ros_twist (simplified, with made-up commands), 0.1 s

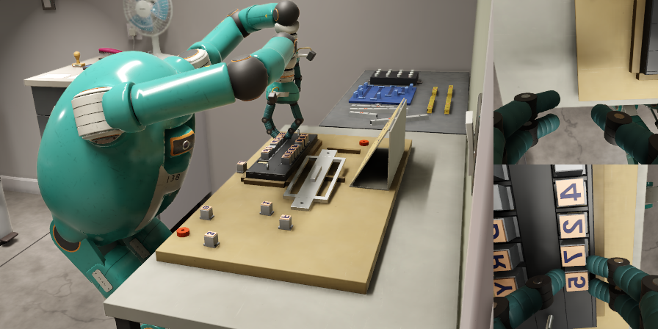R 368 177 73, -3 -1 -100, -100 2 3, 16, tips 0 -17 145, 12 16 146, -12 18 146. L 339 347 138, 1 0 -100, -10 -99 0, 27, tips 0 22 145, 12 -22 146, -12 -22 146. Base. Camera 806 -1202 539, -34 87 -36, 94 35 -6

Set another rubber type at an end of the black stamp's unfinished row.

right_twist: {linear: {x: 0.000, y: 0.000, z: 0.000}, angular: {x: 0.00, y: 0.00, z: 0.00}}
right_gripper: {position: 0.013}
right_thumb: {thumb_x: 0.000, thumb_y: -0.013, thumb_z: 0.006}
right_index: {index_x: 0.000, index_y: 0.026, index_z: 0.017}
right_middle: {middle_x: 0.000, middle_y: 0.000, middle_z: 0.000}
left_twist: {linear: {x: 0.000, y: 0.000, z: 0.000}, angular: {x: 0.00, y: 0.00, z: 0.00}}
left_gripper: {position: 0.027}
left_thumb: {thumb_x: 0.000, thumb_y: 0.000, thumb_z: 0.000}
left_index: {index_x: 0.000, index_y: 0.000, index_z: 0.000}
left_middle: {middle_x: 0.000, middle_y: 0.000, middle_z: 0.000}
cmd_vel: {linear: {x: 0.000, y: 0.000}, angular: {z: 0.00}}
